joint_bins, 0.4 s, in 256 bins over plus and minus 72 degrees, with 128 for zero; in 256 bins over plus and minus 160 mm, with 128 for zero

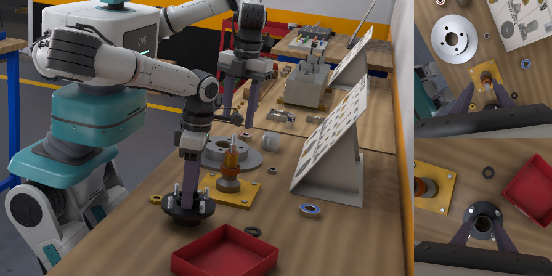R joints 115 53 -121 119 -82 74 51, 394 -236 66, 0 0 -100, 18 -98 0, 56. L joints 118 10 -103 87 -62 85 150, 428 -8 192, -1 1 -100, 97 -23 -1, 54. Torso joints 307. Base. Camera 733 -1310 625, -26 90 -35, 94 31 10

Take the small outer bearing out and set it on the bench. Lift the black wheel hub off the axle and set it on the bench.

126 127 125 128 125 125 129 151 119 119 122 124 121 119 131 108 127 128 128 128
